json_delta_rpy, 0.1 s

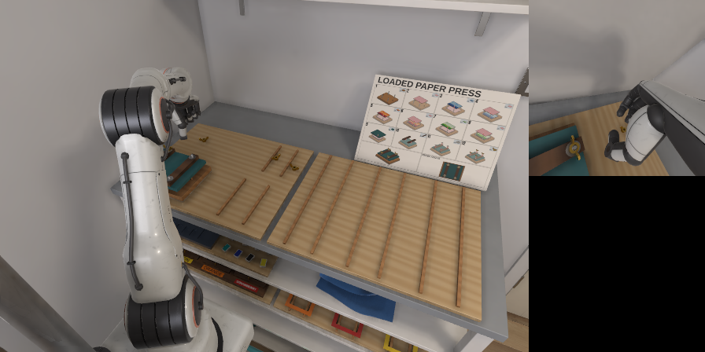R 658 425 91, 1 1 -100, 77 64 2, 21, tips 24 35 155, 24 93 157, 9 62 105, -14 57 93, -30 56 85. Base. Camera -103 -316 742, 66 36 -66, 44 -90 -5

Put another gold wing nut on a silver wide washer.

{"arm": {"position": {"x": 12.8, "y": -7.5, "z": -9.9}, "rotation": {"roll": -0.1, "pitch": 0.0, "yaw": -1.8}, "grip": 0.17, "thumb": {"thumb_x": -0.3, "thumb_y": -3.3, "thumb_z": -0.4}}}
